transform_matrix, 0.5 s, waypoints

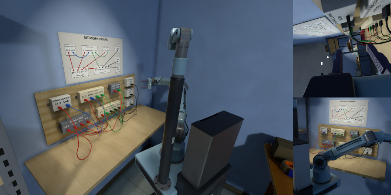R 643 -124 1181, 12 99 1, -1 1 -100, 55. Base. Camera -395 556 1496, 76 -54 -36, -56 -83 6
matrix: 0.993 -0.006 0.118 0.643 -0.117 0.009 0.993 -0.124 -0.007 -1.000 0.009 1.181; gripper: 0.055
base: 0.000 0.000 0.000

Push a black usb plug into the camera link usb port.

matrix: 0.993 -0.005 0.116 0.588 -0.116 0.010 0.993 -0.162 -0.006 -1.000 0.009 1.215; gripper: 0.072
